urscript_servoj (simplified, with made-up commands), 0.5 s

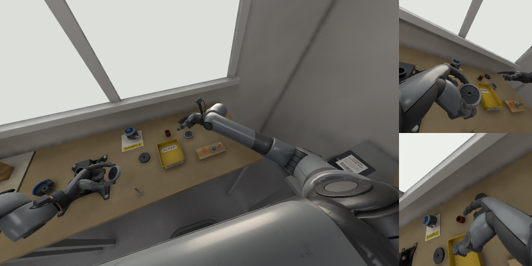R joints 25 42 -39 103 56 -45 91, 604 -50 140, -5 90 -43, 84 -20 -50, 51, tips 17 0 124, 28 92 125, 6 44 74, -13 40 67. L joints 8 103 -52 113 -142 -28 -69, 413 266 145, 11 -88 -46, -99 -15 7, 35, tips 16 -11 124, 27 -81 125, 6 -45 64, -13 -42 57. Torso joints 715. Base. Camera 123 -20 664, 60 -17 -78, -27 -96 0
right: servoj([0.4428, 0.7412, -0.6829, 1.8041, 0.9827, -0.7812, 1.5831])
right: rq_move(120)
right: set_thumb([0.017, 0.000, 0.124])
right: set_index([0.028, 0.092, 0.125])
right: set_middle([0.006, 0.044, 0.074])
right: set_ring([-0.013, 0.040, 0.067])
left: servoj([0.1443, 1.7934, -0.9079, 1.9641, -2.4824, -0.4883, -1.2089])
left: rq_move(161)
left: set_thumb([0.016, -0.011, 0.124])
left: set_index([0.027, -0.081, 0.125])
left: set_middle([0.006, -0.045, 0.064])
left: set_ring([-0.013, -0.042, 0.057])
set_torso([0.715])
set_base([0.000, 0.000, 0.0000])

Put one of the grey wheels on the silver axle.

right: servoj([0.4427, 0.8196, -0.7450, 1.7084, 0.9069, -0.6520, 1.2702])
right: rq_move(118)
left: servoj([0.1019, 1.8760, -0.8909, 2.1309, -2.4192, -0.1672, -1.5133])
left: rq_move(202)
left: set_thumb([0.019, -0.024, 0.122])
left: set_index([0.026, -0.068, 0.123])
left: set_ring([-0.013, -0.041, 0.057])
set_base([0.000, 0.000, 0.0003])
